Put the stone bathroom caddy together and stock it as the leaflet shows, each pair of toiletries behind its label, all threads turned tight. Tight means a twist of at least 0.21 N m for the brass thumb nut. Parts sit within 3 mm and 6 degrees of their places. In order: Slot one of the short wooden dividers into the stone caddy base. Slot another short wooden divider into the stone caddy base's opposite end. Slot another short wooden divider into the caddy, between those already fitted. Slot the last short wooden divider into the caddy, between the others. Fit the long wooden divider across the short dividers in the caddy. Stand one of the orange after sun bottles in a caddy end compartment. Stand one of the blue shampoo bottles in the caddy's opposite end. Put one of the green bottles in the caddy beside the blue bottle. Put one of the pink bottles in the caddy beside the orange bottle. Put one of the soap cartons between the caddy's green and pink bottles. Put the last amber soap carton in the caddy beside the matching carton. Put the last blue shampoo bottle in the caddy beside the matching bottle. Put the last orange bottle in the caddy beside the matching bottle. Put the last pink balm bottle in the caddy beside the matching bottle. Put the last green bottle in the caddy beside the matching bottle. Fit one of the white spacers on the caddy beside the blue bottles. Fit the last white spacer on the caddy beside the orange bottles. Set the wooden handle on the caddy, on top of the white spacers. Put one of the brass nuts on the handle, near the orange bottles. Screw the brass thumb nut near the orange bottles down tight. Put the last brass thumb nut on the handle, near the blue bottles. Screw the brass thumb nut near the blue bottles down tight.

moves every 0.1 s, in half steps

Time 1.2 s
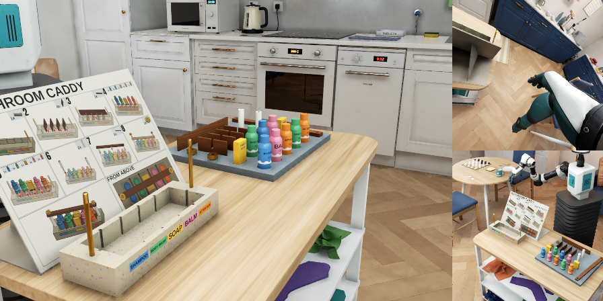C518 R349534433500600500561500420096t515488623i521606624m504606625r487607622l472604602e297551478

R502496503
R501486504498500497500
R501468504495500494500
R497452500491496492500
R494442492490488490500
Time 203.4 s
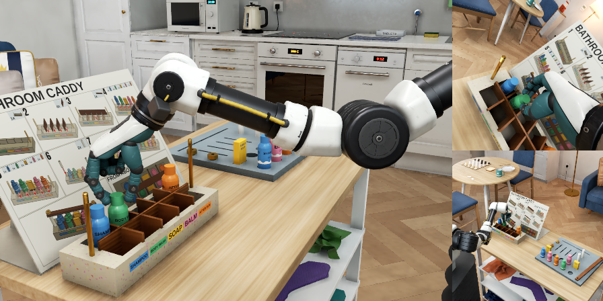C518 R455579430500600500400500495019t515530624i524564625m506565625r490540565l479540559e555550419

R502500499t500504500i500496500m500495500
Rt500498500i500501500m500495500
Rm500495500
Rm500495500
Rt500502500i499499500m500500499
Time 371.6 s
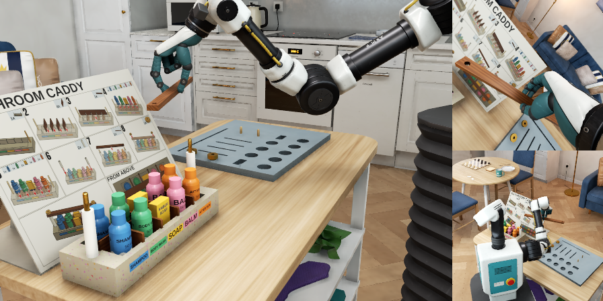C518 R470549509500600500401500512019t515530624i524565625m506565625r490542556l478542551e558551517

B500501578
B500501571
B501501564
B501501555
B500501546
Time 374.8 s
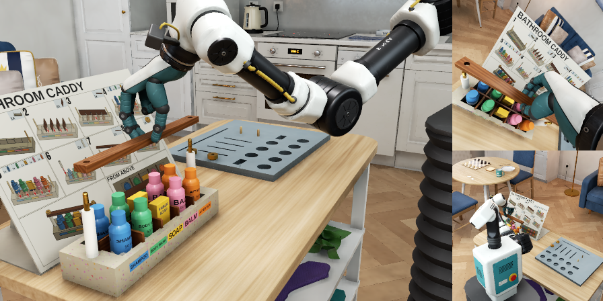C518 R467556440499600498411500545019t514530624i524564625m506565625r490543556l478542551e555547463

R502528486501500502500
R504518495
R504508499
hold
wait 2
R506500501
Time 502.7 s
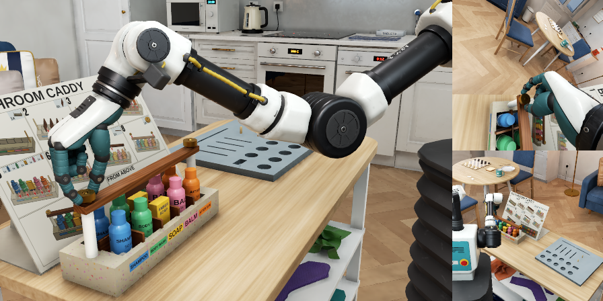C518 R450566406501600500415501447005t504534624i526563625m507545570r490541562l478541556e545547425

Rt513509497i492490496
Rt512510496i493489496
Rt511512496
hold
Rt503498500i499501500
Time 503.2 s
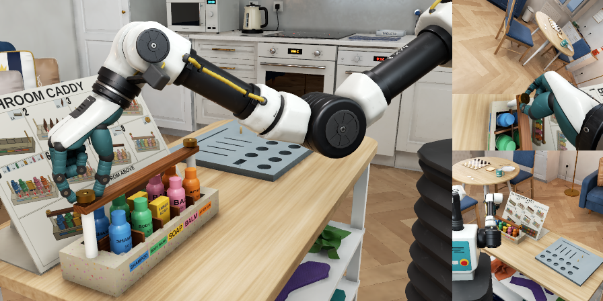C518 R450566406501600500415501447010t516530624i516567625m507545570r490541562l478541556e545547425

Rt501495500i499504500
Rt499495500
Rt493497500i505501500
Rt486502500i512497500
Rt484506500i516493500
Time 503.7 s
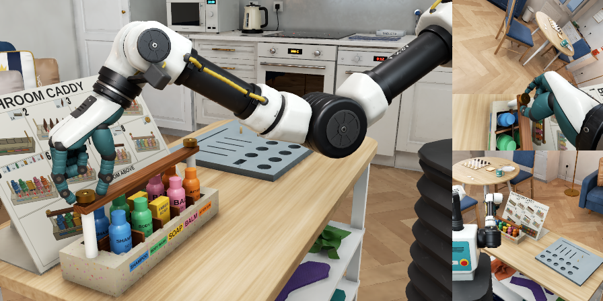C518 R450566406501600500415501447016t510526624i520570625m507545570r490541562l478541556e545547425

Rt488508500i512492500
Rt497510499i504491499
Rt505512499i496489498
Rt510513498i493487496
Rt510507500i493490497
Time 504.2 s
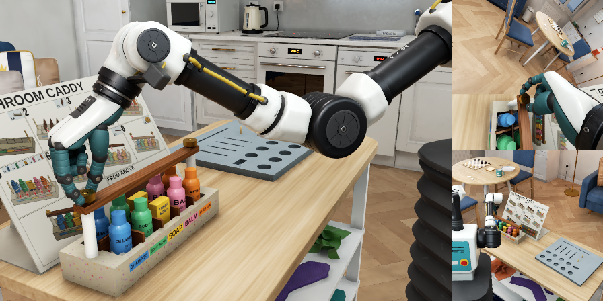C518 R450566406501600500415501447000t501537624i530561625m507545570r490541562l478541556e545547425

Rt511506499
Ri494491497
Rt511507498i493491496
Rt511508497i492490496
Rt511508496i492490495
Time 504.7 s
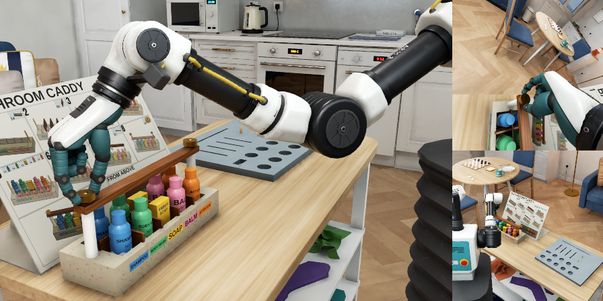C518 R450566406501600500415501447006t507533625i524565625m507545570r490541562l478541556e545547425

Rt511510496i494488496
Rt510511496i496487496
hold
Rt502498500i497500500
Rt501495500i498503500
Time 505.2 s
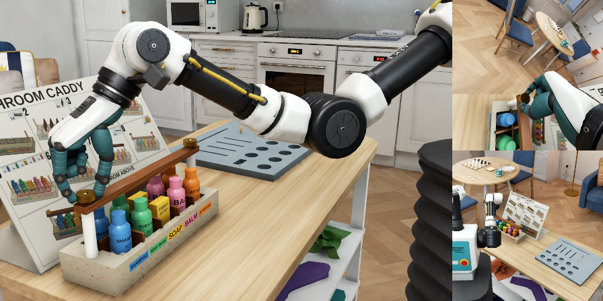C518 R450566406501600500415501447010t517531624i516567625m507545570r490541562l478541556e545547425

Rt500494500i499504500
Rt496496500i503503500
Rt489500500i510499500
Rt484505500i515495500
Rt484508499i514492499
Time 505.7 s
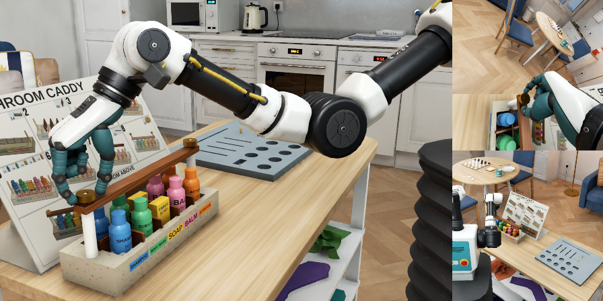C518 R450566406501600500415501447015t507527624i524569625m507545570r490541562l478541556e545547425

Rt493509500i507492499
Rt503511499i499490498
Rt509513499i493488497
Rt511508499
hold
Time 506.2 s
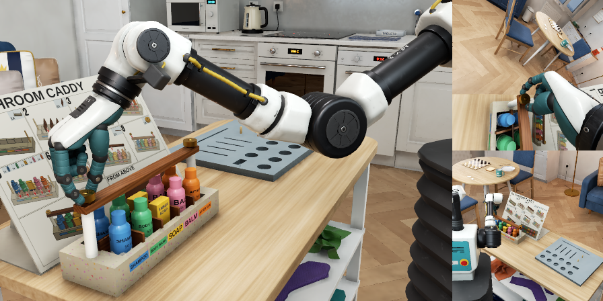C518 R450566406501600500415501447001t502537624i529561625m507545570r490541562l478541556e545547425

Rt510506499i495491497
Rt511506498i494491496
Rt511507497i492491496
Rt512508497i492491496
Rt512509497i493490496
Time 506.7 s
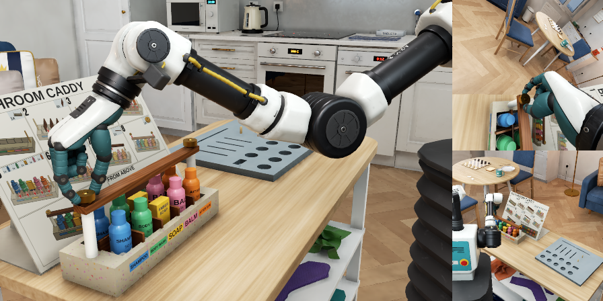C518 R450566406501600500415501447007t508532624i523565625m507545570r490541562l478541556e545547425

Rt511511496i495488496
Rt509512496i496487496
Rt504499500i497500500
Rt502497500i498502500
Rt501495500i499504500
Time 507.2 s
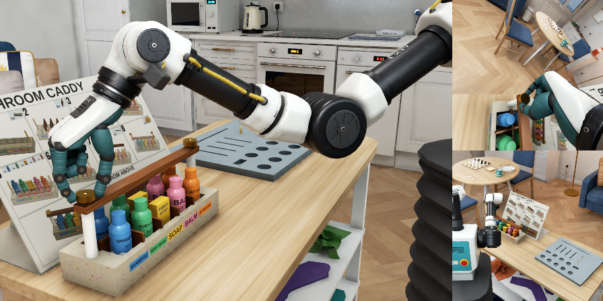C518 R450566406501600500415501447012t516529624i515568625m507545570r490541562l478541556e545547425

Rt498496500i501503500
R505502496t492498500i507501500
Rt486503500i514497500
Rt484507500i516493500
Rt489509499i510491499
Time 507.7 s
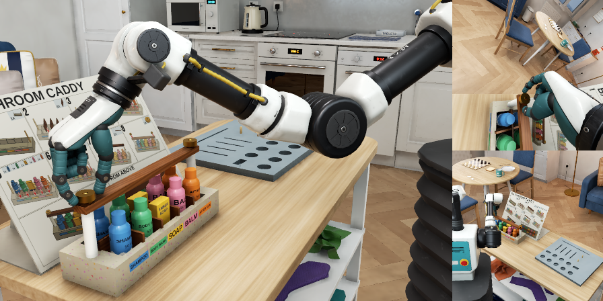C518 R450566406501600500415501447013t503528625i528568625m507545570r490541562l478541556e545547425

Rt498510499i501490498
Rt507512499i495488497
Rt510512499i493487497
Rt510507500i494490498
Rt510506499i494491497
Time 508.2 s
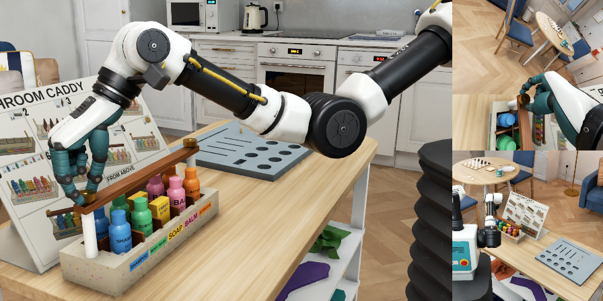C518 R450566406501600500415501447001t502536624i530561625m507545570r490541562l478541556e545547425

Rt511506498i493491496
Rt512507498i493491496
Rt512508497i492490496
Rt513509497i493490496
Rt512510496i493489496
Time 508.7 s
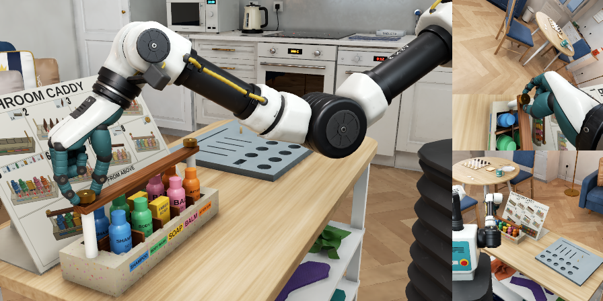C518 R450566406501600500415501447009t508531624i521566625m507545570r490541562l478541556e545547425

Rt511512496
hold
Rt503498500i498500500
Rt502495500i499503500
Rt501494500i499504500
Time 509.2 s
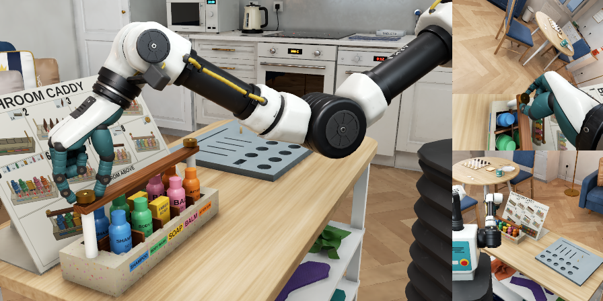C518 R450566406501600500415501447013t516529624i515569625m507545570r490541562l478541556e545547425

Rt495496500i504502500
Rt487501500i511498500
Rt483506500i515494500
Rt486508499i514492499
Rt495510500i505491499
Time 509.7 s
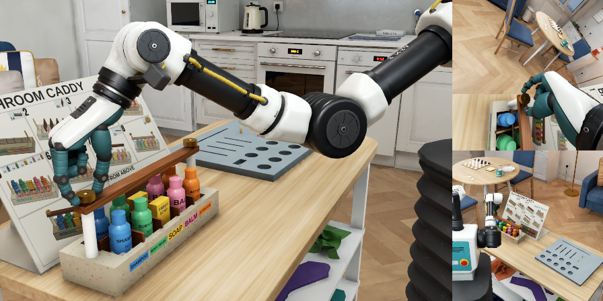C518 R450566406501600500415501447013t502528624i528567625m507545570r490541562l478541556e545547425

Rt504511499i497489498
Rt510513499i493487497
Rt511508499i493490497
hold
Rt511506499
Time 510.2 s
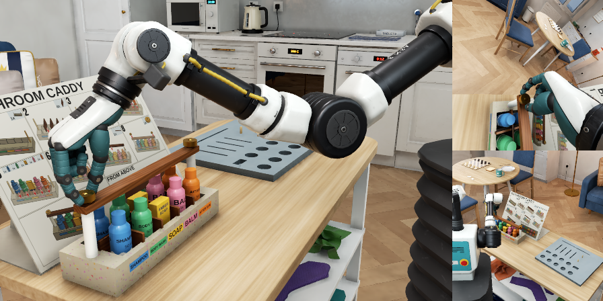C518 R450566406501600500415501447002t503536624i528562625m507545570r490541562l478541556e545547425

Rt511507498i494491496
Rt511507497i493490496
Rt511508497i492490496
Rt511510496i493489496
Rt510511496i494488496
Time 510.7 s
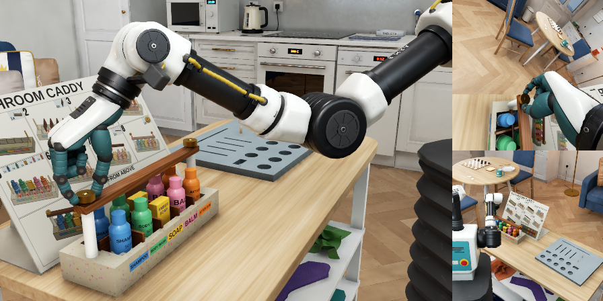C518 R450566406501600500415501447009t511531624i520566625m507545570r490541562l478541556e545547425

hold
Rt503499500i497500500
Rt501496500i499503500
Rt500494500i499504500
Rt497496499i502503499
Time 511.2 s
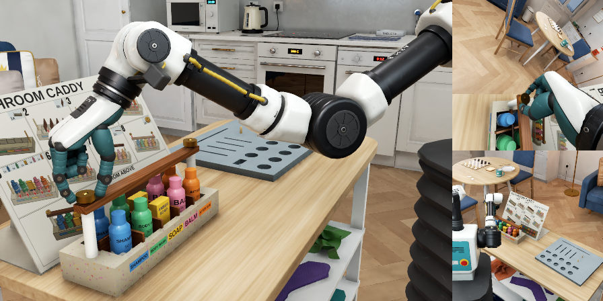C518 R450566406501600500415501447014t517528624i515570625m507545570r490541562l478541556e545547425

Rt490499500i508500500
Rt484504500i514496500
Rt484508500i515492500
Rt491509499i509492499
Rt501510499i501490498
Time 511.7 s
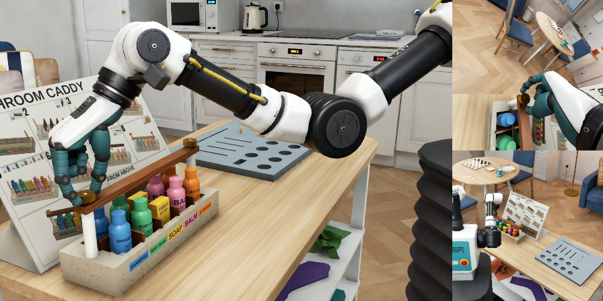C518 R450566406501600500415501447007t498532624i531564625m507545570r490541562l478541556e545547425

Rt508512499i494488497
Rt510512499i493487497
Rt510506500i494491498
Ri494492497
Rt511506498i494492496
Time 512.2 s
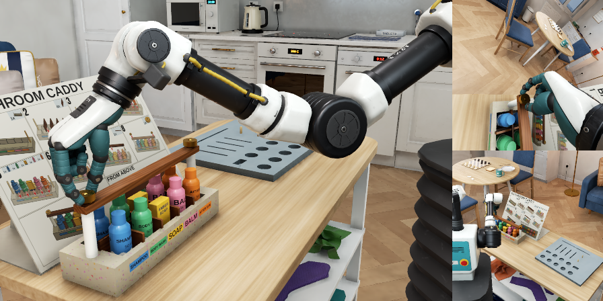C518 R450566406501600500415501447001t503536624i528561625m507545570r490541562l478541556e545547425

Rt511506498i493491496
Rt512507497i493491496
Rt512508497i492490496
Rt512510496i494489496
Rt510512496i495488496
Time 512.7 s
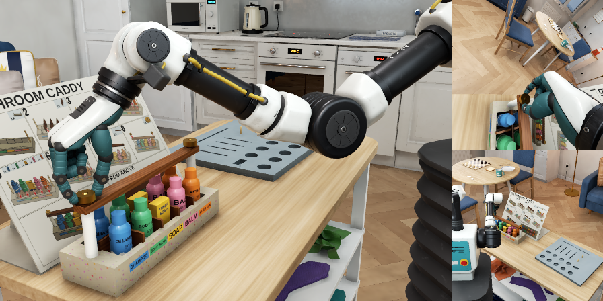C518 R450566406501600500415501447009t512531624i518566625m507545570r490541562l478541556e545547425

Rt508513496
Rt502498500i498501500
Rt501495500i500504500
Rt499495500
Rt493497500i506502500
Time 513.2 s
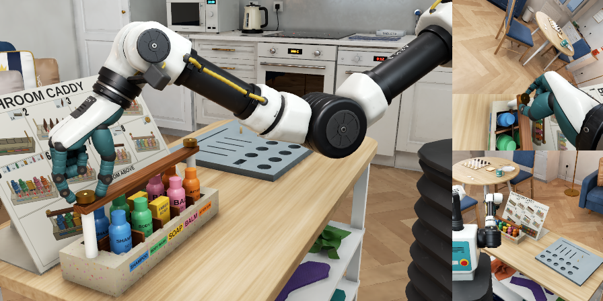C518 R450566406501600500415501447014t517527624i515569625m507545570r490541562l478541556e545547425

Rt486502500i512498500
Rt483506500i516494500
Rt488509500i512492500
Rt497510499i504491499
Rt506512499i496489498
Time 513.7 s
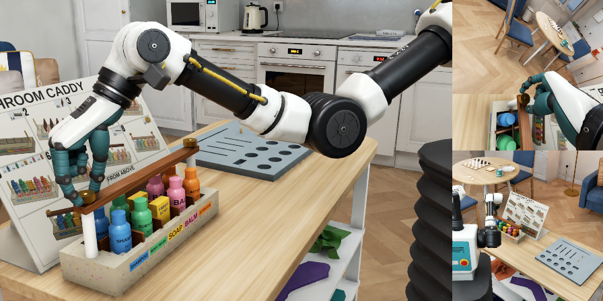C518 R450566406501600500415501447005t499533624i532563625m507545570r490541562l478541556e545547425

Rt510512498i493487496
Rt510507499i493490497
Rt510506499
Rt510506499i493490497
Rt511507498i493490496
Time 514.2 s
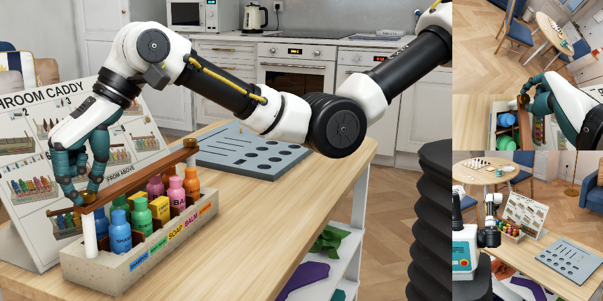C518 R450566406501600500415501447003t503535624i528563625m507545570r490541562l478541556e545547425

Rt512508497i492490496
Rt513509497i493490496
Rt513510497i494488496
Rt511511496i495487496
Rt509512496
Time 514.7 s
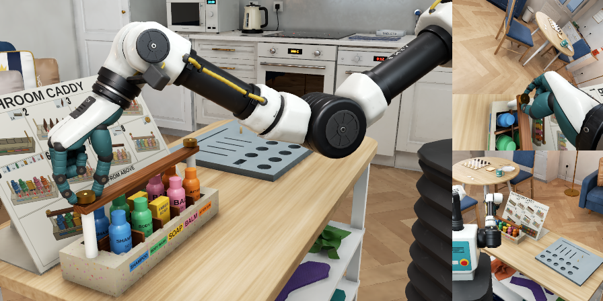C518 R450566406501600500415501447010t513531624i517567625m507545570r490541562l478541556e545547425

Rt503498499i497500499
Rt501495500i499503500
Rt500495500i500504500
Rt496496500i504502500
R505502496t489500500i510499500
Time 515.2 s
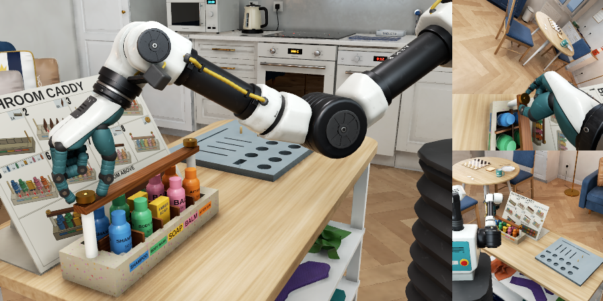C518 R450566406501600500415501447017t516526624i515571625m507545570r490541562l478541556e545547425

Rt484505500i515495500
Rt485508500i514492500
Rt493509500i507491499
Rt502511499i498490498
Rt509513499i493488497
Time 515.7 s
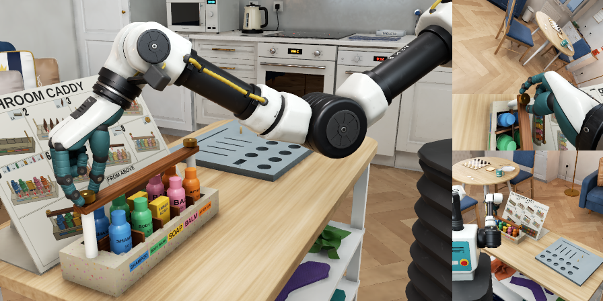C518 R450567406501600500415501447003t500535624i531561625m507545570r490541562l478541556e545547425

Rt511508499
hold
Rt510506499i494491497
Rt510506498i493491496
Rt511507498i493491496
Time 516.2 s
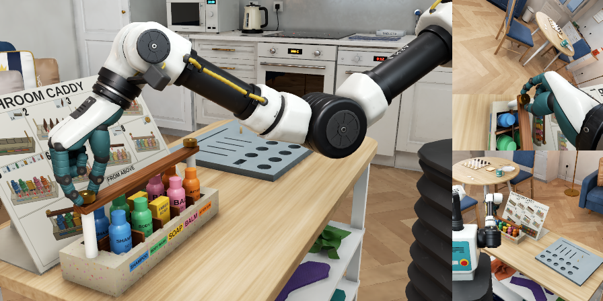C518 R450566406501600500415501447004t504535624i527563625m507545570r490541562l478541556e545547425

Rt512508497i493490496
Rt511509496i493490496
Rt511511496i494489496
Rt509512496
Rt504499500i497500500
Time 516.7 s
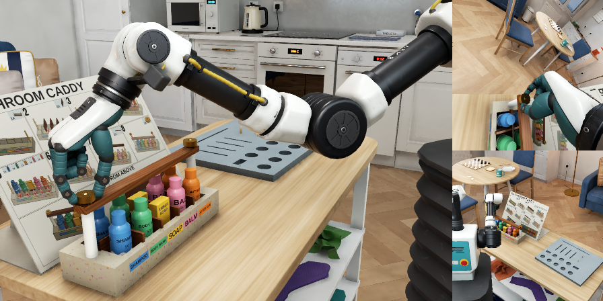C518 R450567406501600500415501447010t515531624i517567625m507545570r490541562l478541556e545547425

Rt502496500i498502500
Rt501494500i498504500
Rt498496499i501503499
Rt491498500i507501500
Rt485503500i513497500
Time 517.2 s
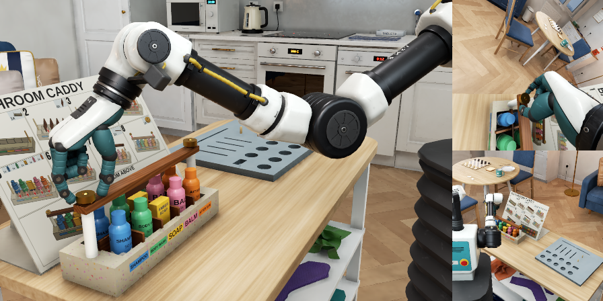C518 R450567406501600500415501447017t514525624i517571625m507545570r490541562l478541556e545547425

Rt484507500i515493500
Rt490509500i511491500
Rt499510500i502490499
Rt507512499i495488497
Rt510513498i492487496
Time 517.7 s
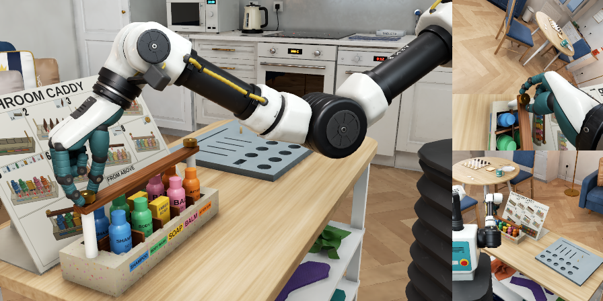C518 R450567406501600500415501447001t501536624i531561625m507545570r490541562l478541556e545547425

Rt510507499i494490497
Rt510506499i494491497
Rt511506498i494491496
Rt511506498i493491496
Rt512508497i493491496
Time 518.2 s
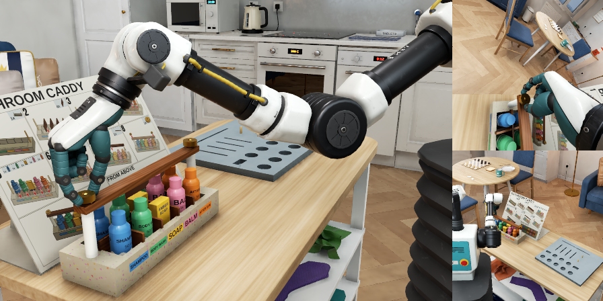C518 R450567406501600500415501447005t505534624i526563625m507545570r490541562l478541556e545547425

Rt512509497i492490496
Rt512510496i493489496
Rt511512496
Ri498487496
Rt503499500i498500500
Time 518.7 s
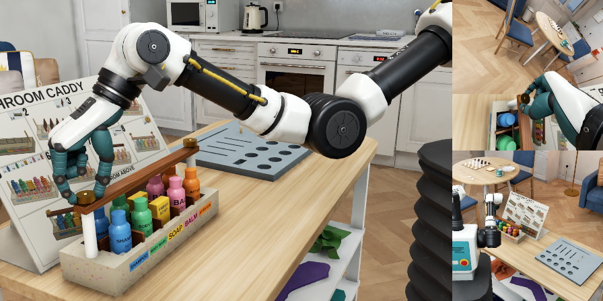C518 R450567406501600500415501447011t516530624i516567625m507545570r490541562l478541556e545547425

Rt501495500i498503500
Ri500504500
Rt495497499i505502499
Rt487501500i511498500
Rt483506500i515494500
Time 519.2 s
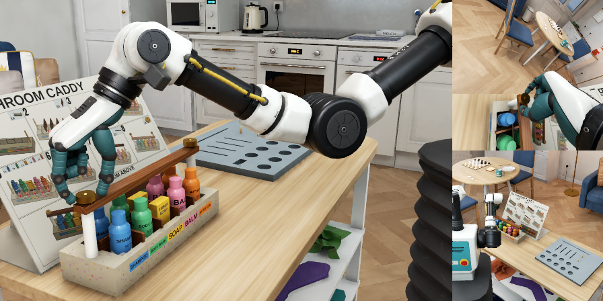C518 R450566406501600500415501447017t511526624i520570625m507545570r490541562l478541556e545547425

Rt485508500i513492500
Rt495509499i505491499
Rt504511499i497489498
Rt510513499i493487497
Rt511508500i494490497
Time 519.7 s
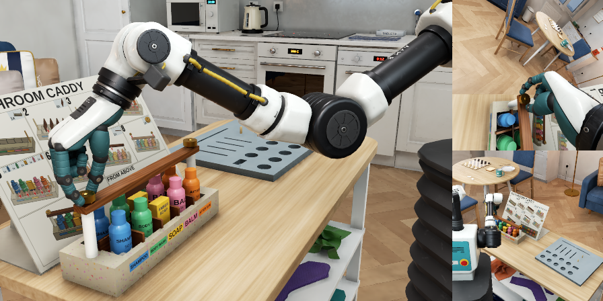C518 R450567406501600500415501447001t501537624i530561625m507545570r490541562l478541556e545547425

Ri494491497
R504502499t511506499
Rt511507498i493490496
Rt511507497i492490496
Rt512508496i492490495
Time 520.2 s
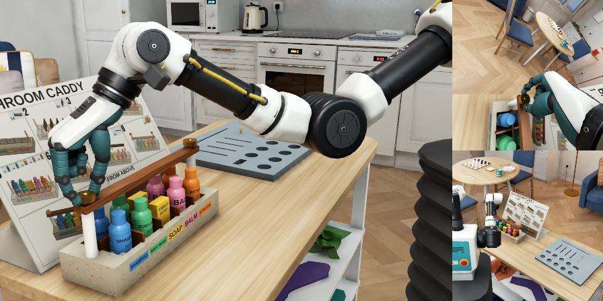C518 R450566406501600500415501447006t506533624i525564626m507545570r490541562l478541556e545547425

Rt511510496i493489496
Rt510511496i495488496
Rt508512496
Rt503499500i497500500
Rt502496500i498503500
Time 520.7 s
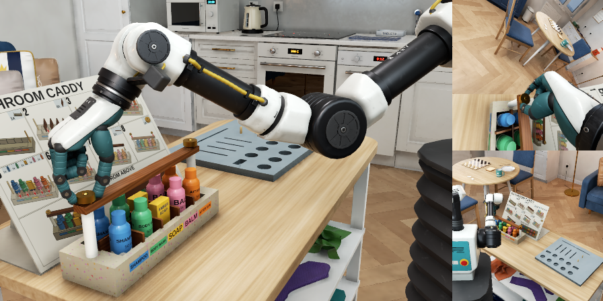C518 R450567406501600500415501447010t515530624i516567625m507545570r490541562l478541556e545547425

Rt502494500i498504500
Rt498496500i502502500
Rt491499500i509500500
Rt484504500i514496500
Rt484508500i515493500
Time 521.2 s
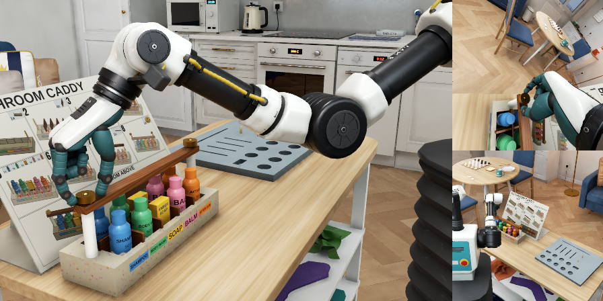C518 R450567406501600500415501447016t508526624i523570625m507545570r490541562l478541556e545547425

Rt491509500i508492499
Rt501510499i500490498
Rt508512499i494488497
Rt510512498i493487496
Rt509506499i494490497
